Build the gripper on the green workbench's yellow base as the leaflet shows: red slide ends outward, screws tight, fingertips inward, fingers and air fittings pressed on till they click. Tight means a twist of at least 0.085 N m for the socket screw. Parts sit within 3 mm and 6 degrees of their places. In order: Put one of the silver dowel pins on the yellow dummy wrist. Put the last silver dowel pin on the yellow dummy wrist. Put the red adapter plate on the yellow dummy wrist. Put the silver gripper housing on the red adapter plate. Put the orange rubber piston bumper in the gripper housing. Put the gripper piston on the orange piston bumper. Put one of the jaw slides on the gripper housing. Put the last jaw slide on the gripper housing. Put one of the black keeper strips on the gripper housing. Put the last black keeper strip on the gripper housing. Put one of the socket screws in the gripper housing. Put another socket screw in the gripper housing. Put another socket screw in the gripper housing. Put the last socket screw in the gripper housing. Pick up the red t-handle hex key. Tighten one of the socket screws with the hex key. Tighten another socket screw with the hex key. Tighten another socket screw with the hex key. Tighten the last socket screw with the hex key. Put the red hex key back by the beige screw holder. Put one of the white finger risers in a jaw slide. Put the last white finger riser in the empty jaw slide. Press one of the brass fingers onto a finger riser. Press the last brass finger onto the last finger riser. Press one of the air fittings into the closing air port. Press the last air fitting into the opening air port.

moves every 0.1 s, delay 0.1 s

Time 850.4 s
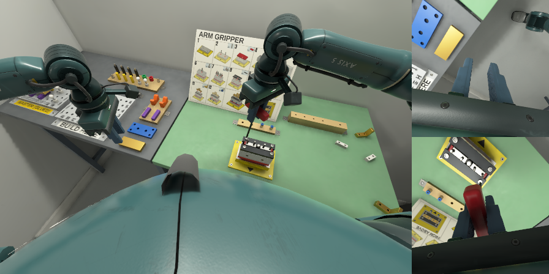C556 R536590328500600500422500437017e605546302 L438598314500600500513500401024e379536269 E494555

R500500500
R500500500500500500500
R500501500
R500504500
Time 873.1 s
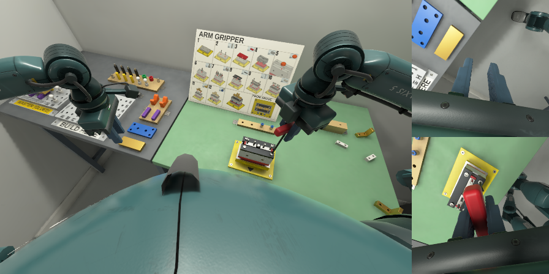C556 R554590313501600501550500414017e621551284 L438598314500600500513500401024e379536269 E494555

R500500500500440500500
R499500500500440501500
R499500500500439501500
R500500500500439500500
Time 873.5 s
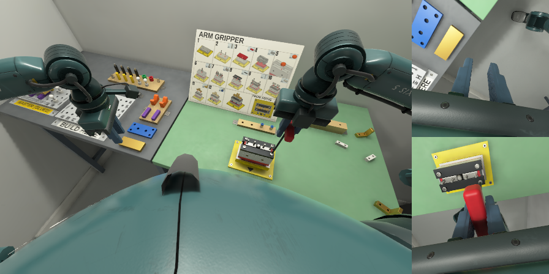C556 R554590313501600501596500472017e621550284 L438598314500600500513500401024e379536269 E494555

R500499501500439500500
R500499500500439500500
R499500500500440500500
R500500500500439500500e501496500
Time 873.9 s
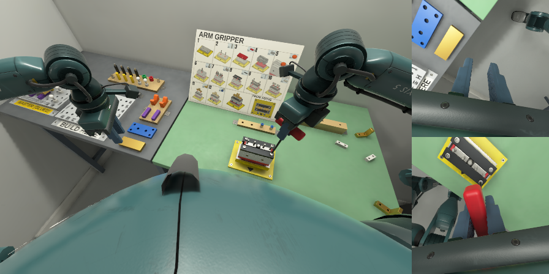C556 R554590313500600501576500565017e621550283 L438598314500600500513500401024e379536269 E494555

R500500500500439500500
R500499500500440500500
R500500499499439500500
R500500499499439500500
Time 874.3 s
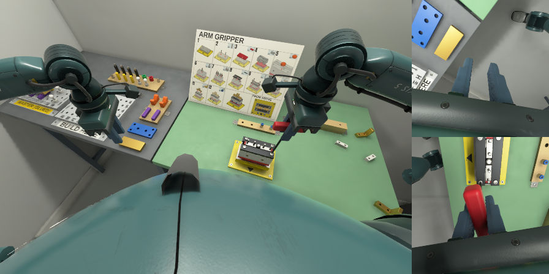C556 R554590313500600501498499600017e622549284 L438598314500600500513500401024e379536269 E494555

R500500500500439500500
R500500500500439501500
R500499500500439500500
R500499500500439500500
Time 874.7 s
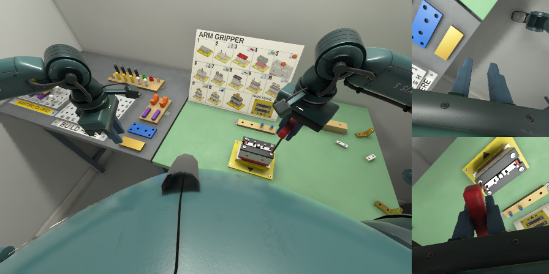C556 R554590313500600500429500570017e621549284 L438598314500600500513500401024e379536269 E494555

R500500500500439500500
R500500500499439500500e501496501
R500500500500439500500
R500499500500443500500
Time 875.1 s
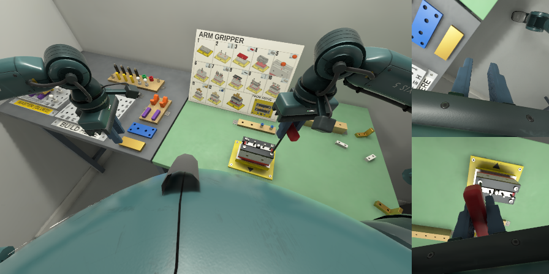C556 R554590312500600500401500490017e621549284 L438598314500600500513500401024e379536269 E494555

R501500500500464500500
R500500500500486500500
R500500500
hold
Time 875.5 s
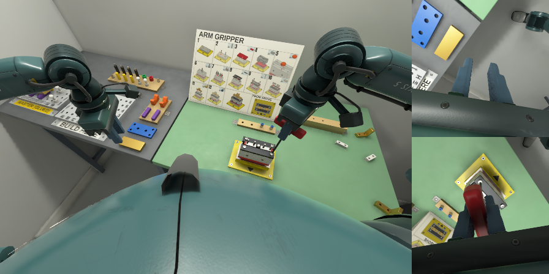C556 R554590313501600500427500431017e621548284 L438598314500600500513500401024e379536269 E494555

hold
R500504500500500500500
R501507500
R501509500
R500508500500504500500
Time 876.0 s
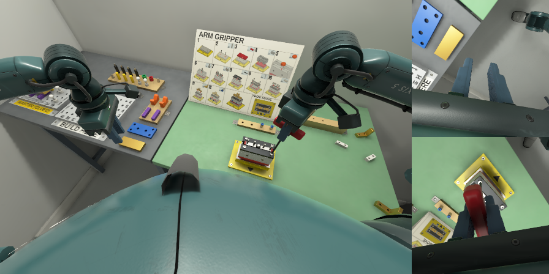C556 R554591312501600500427500431017e621549284 L438598314500600500513500401024e379536269 E494555

R500506499500524500500
R500504500500546500500
R500504500500558500500
R500504500500561500500
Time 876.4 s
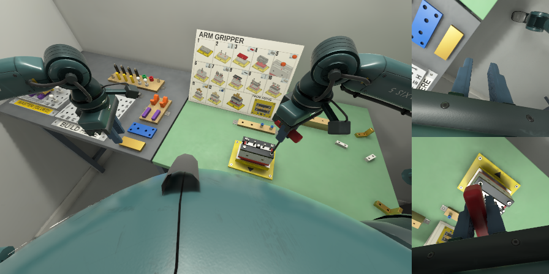C556 R554592313501600500414501449017e622549284 L438598314500600500513500401024e379536269 E494555

R499504500500562500500
R500504500500562500500
R500504500500562501500e500500498
R500504500500561501500e502498497
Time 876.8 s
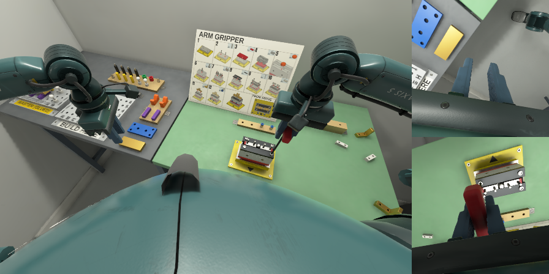C556 R554592313500600500410500544017e621550284 L438598314500600500513500401024e379536269 E494555

R499504500500561500500
R499504500500561500500
R500504500500562500500
R500504500500562501500
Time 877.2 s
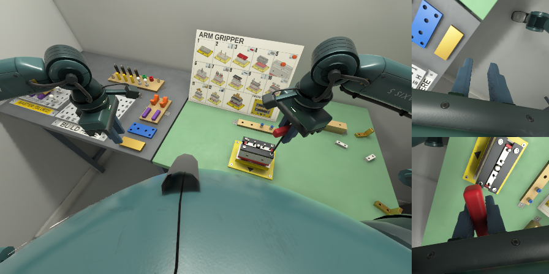C556 R554593313500600500476500597017e622550283 L438598314500600500513500401024e379536269 E494555

R500504500500561501500
R500504500500562500500
R499504500500562500500
R500504500500561500500
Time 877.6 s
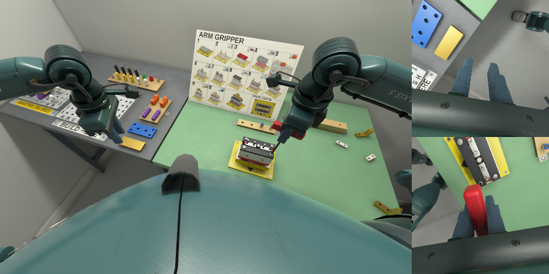C556 R554593313500600501560499580017e622552283 L438598314500600500513500401024e379536269 E494555

R500504500500561500500e500501500
R500504500500561501500e499498500
R500504500500561500500
R500504500500562500500
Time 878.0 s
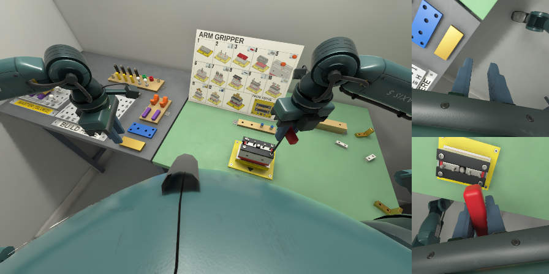C556 R554593313501600501599499516017e621552283 L438598314500600500513500401024e379536269 E494555

R500504500500562500500
R500504500500562500500
R500504500500561500500
R500504500500558501500
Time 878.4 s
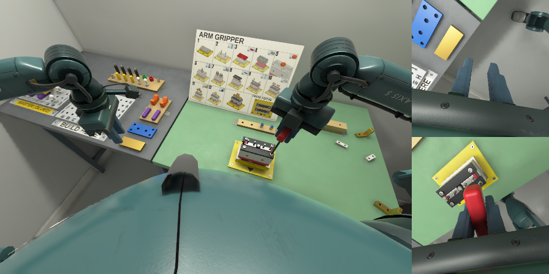C556 R554593313501600501575500434017e621553284 L438598314500600500513500401024e379536269 E494555

R500504500500538501500
hold
hold
hold
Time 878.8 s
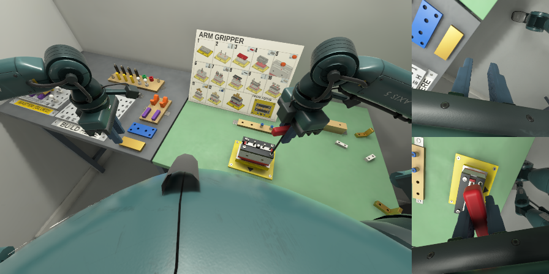C556 R554593313501600501519501402017e621554283 L438598314500600500513500401024e379536269 E494555

R500498500500499500500
R500494500500495500500
R500492500500475500500
R499494500500455500500
R499498500500444500500
